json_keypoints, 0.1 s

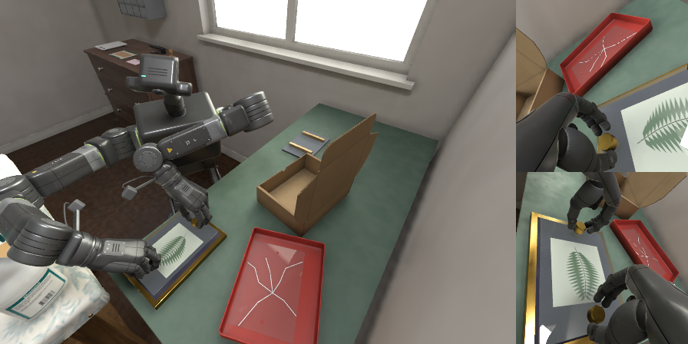R 569 -199 34, 0 0 -100, 13 99 0, 28, tips 15 25 125, 24 68 125, 6 69 126, -10 41 66, -21 39 59. L 484 -46 32, 0 0 -100, -74 -67 0, 27, tips 15 -25 125, 24 -68 126, 7 -68 125, -10 -41 66, -21 -39 60. Base. Camera 934 -32 605, -67 28 -68, 40 92 -1
{"right": {"points": [569.1, -199.6, 153.5, 566.0, -223.3, 33.5, 572.2, -175.5, 33.6], "thumb": [14.9, 25.1, 124.6], "index": [23.6, 68.0, 125.4], "middle": [6.5, 68.6, 125.7], "ring": [-9.6, 40.6, 65.5], "little": [-21.2, 39.0, 59.2]}, "left": {"points": [484.0, -45.5, 152.4, 466.6, -61.8, 32.4, 501.6, -29.8, 32.4], "thumb": [15.1, -25.3, 124.8], "index": [23.9, -67.7, 125.7], "middle": [6.7, -67.9, 125.1], "ring": [-9.8, -40.5, 65.8], "little": [-21.4, -38.8, 59.5]}, "base": [0.0, 0.0, 0.000]}

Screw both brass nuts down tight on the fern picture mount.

{"right": {"points": [569.3, -200.3, 153.3, 565.7, -221.4, 33.3, 572.5, -178.6, 33.4], "thumb": [14.9, 29.1, 124.6], "index": [23.6, 65.0, 125.4], "middle": [6.5, 64.6, 125.7], "ring": [-9.6, 40.6, 65.6], "little": [-21.0, 38.9, 59.2]}, "left": {"points": [483.8, -46.3, 152.3, 468.0, -60.1, 32.3, 499.6, -32.7, 32.3], "thumb": [15.1, -29.8, 123.8], "index": [23.9, -63.7, 124.7], "middle": [6.7, -64.9, 125.1], "ring": [-9.7, -40.5, 65.4], "little": [-21.2, -38.8, 59.6]}, "base": [0.1, 0.0, 0.000]}
